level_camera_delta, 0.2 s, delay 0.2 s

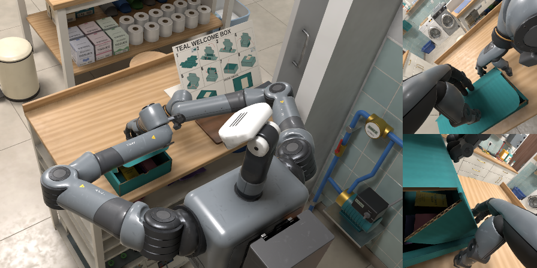R -61 1299 1154, -1 99 -12, -100 0 7, 80, tips 17 -2 124, 28 95 125, 6 94 125, -17 95 121. L -76 1176 1038, 7 99 -10, 58 -12 -80, 40, tips 17 -18 123, 26 -75 125, 6 -75 125, -15 -76 121. Base. Camera 1357, 8 73 68, 99 -10 0

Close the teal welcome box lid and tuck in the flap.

R500500499500499500499t500500500i500500500m500500500r500500500 L502515499528500520499t500500500i500500500m500500499r500500500 B500500500
